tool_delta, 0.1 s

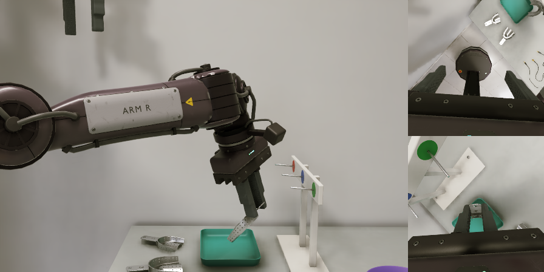R 91 241 754, 28 95 16, -61 30 -73, 19. L -234 -81 873, 0 100 0, 65 0 -76, 110. Camera 368, 0 15 99, 100 0 0

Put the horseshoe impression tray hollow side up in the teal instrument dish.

R487500509500489515481 L500500500500500500500
